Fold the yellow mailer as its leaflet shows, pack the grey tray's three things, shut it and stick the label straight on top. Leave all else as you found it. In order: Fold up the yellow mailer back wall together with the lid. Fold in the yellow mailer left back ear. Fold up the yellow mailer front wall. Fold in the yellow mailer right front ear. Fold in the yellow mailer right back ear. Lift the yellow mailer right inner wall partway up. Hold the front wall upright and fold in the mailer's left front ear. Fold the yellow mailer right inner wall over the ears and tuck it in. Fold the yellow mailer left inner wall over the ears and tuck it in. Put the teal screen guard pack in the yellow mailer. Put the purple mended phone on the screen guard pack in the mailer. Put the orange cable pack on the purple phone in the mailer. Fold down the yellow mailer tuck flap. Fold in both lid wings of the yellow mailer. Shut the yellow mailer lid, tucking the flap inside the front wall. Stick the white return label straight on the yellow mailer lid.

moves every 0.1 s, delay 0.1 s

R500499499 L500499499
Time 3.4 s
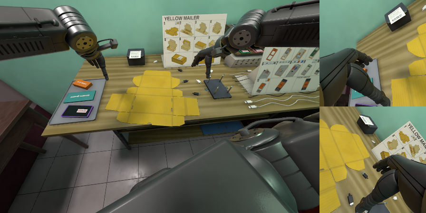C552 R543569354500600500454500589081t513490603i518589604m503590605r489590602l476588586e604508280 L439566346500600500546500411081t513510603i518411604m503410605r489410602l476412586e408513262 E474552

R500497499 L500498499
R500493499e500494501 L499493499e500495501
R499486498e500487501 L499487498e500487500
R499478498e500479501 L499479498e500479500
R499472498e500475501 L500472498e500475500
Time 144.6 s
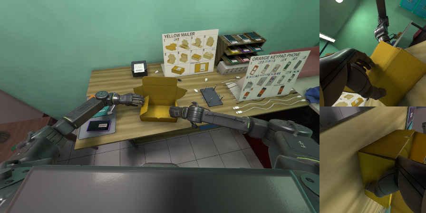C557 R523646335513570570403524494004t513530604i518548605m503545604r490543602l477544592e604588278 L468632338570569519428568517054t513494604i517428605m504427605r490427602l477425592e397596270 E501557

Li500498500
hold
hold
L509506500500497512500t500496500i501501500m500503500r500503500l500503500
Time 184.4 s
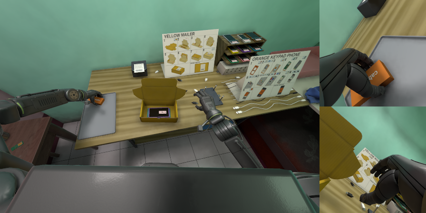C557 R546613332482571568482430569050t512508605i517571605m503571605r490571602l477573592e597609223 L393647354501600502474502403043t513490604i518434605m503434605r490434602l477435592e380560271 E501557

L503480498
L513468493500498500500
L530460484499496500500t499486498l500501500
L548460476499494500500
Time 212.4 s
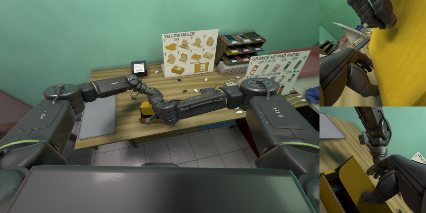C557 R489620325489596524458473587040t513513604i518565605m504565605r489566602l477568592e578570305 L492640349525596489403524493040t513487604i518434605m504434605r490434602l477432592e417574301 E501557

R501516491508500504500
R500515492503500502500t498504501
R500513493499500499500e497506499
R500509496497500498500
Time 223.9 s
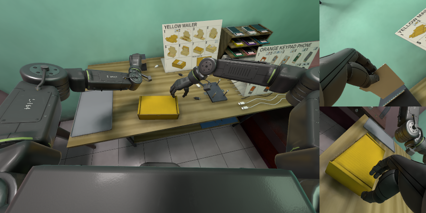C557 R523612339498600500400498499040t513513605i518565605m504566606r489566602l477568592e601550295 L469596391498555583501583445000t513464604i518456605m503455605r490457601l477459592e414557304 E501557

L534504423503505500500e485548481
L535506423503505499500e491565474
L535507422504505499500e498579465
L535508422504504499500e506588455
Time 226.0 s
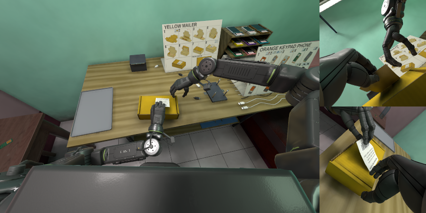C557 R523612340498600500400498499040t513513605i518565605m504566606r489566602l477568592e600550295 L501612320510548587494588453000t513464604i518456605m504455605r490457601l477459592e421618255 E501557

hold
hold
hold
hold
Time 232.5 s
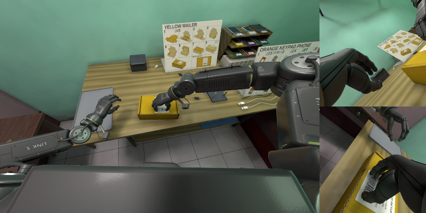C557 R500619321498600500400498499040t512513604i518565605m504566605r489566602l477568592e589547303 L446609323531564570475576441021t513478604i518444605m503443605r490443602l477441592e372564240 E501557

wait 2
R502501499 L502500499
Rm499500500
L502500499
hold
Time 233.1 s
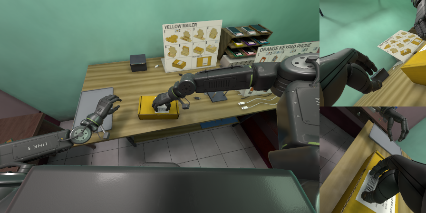C557 R501619321498600500400498499040t512513604i518565605m503566605r489566602l477568592e590547303 L446609323530564570475576441021t513478604i518444605m503443605r490443602l477441592e372564241 E501557

hold
R502486499500501500500m500499500e503489498
R507473500500503500500e508482494
R523466500501510503500e527479481
R542470501502517506500e546483465
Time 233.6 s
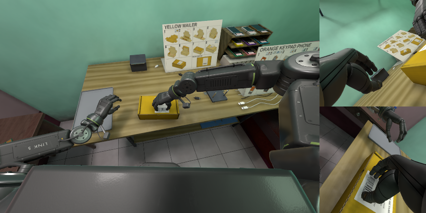C557 R501616321498600500400498500040t512513604i518565605m503566605r489566602l477568592e590544302 L446609323531564570475576441021t513478604i518444605m503443605r490443602l477441592e372565240 E501557

R559477501503524508500
R568482501504528510500
R570485501504529510500
R571486501504530510500
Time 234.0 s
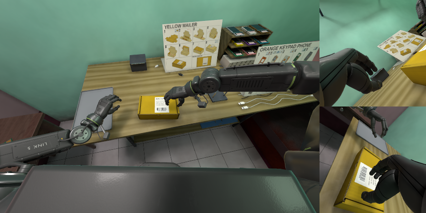C557 R517607322491599504403490523040t512513604i518565605m503565605r489566602l477568592e608540288 L446609323531564570475576441021t513478604i518444605m503443605r490443602l477441592e372564241 E501557

R571487501503530510500
R567488501503528510500
R548492500502520507500
R526496500
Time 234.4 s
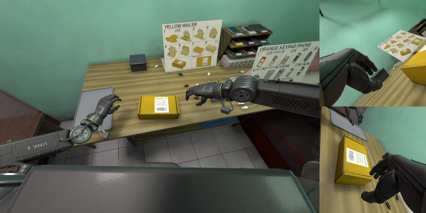C557 R542602324480597514420476555040t512513604i518565605m503565605r489566602l477568592e626546258 L446609323531564570474576441021t513478604i518444605m503443605r490443602l477441592e372564241 E501557

R509499500
hold
hold
hold
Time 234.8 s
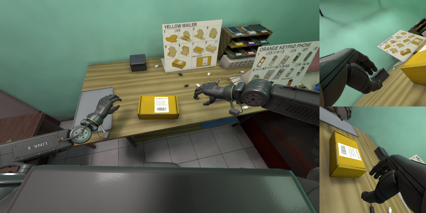C557 R546601324480597516424474560040t512513604i518565605m503565605r489566602l477568592e626547256 L446609323530564570475576441021t513478604i518444605m503443605r490443602l477441592e372565241 E501557

hold
hold
R499499499
hold
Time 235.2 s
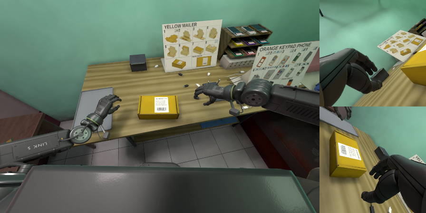C557 R546601324480597516424474560040t512513604i518565605m503565605r489566602l477568592e626547256 L446609323530564570475576441021t513478604i518444605m503443605r490443602l477441592e372564241 E501557

hold
R500499499
hold
hold
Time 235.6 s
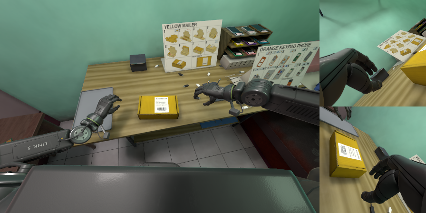C557 R546601324480597516424474560040t512513604i518565605m503565605r489566602l477568592e626547256 L446609323530564570475576441021t513478604i518444605m503443605r490443602l477441592e372564241 E501557

hold
hold
hold
hold
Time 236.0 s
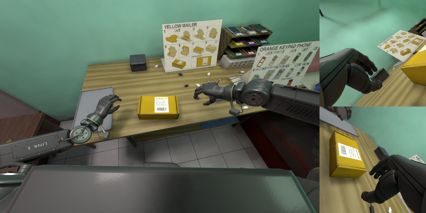C557 R546601324480597516424474560040t512513604i518565605m503565605r489566602l477568592e626547256 L446609323530564570475576441021t513478604i518444605m503443605r490443602l477441592e372564241 E501557

done
